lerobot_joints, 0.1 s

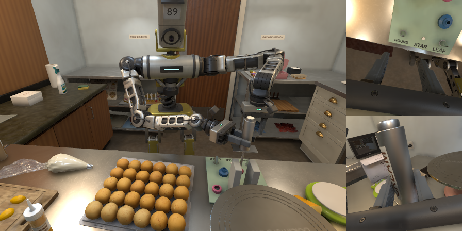R joints 41 -10 -56 73 -16 -20 -137, 548 235 216, 70 71 0, 71 -70 0, 33. L joints 115 63 -118 106 -81 82 -150, 422 314 177, 0 0 -100, -17 -99 0, 54. Torso joints 437. Base. Camera 1041 -57 560, -90 6 -44, 7 100 0
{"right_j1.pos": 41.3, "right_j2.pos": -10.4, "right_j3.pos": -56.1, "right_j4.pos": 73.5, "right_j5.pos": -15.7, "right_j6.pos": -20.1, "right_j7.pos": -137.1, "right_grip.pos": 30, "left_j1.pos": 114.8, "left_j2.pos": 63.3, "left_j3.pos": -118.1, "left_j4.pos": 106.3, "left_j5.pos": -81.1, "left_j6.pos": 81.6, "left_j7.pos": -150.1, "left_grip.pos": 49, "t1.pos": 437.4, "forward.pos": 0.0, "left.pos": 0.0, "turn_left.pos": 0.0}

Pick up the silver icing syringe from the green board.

{"right_j1.pos": 40.4, "right_j2.pos": -2.5, "right_j3.pos": -60.5, "right_j4.pos": 86.8, "right_j5.pos": -9.2, "right_j6.pos": -23.7, "right_j7.pos": -138.3, "right_grip.pos": 0, "left_j1.pos": 114.9, "left_j2.pos": 63.3, "left_j3.pos": -118.1, "left_j4.pos": 106.3, "left_j5.pos": -81.1, "left_j6.pos": 81.6, "left_j7.pos": -150.0, "left_grip.pos": 49, "t1.pos": 437.2, "forward.pos": -0.1, "left.pos": 0.0, "turn_left.pos": 0.0}
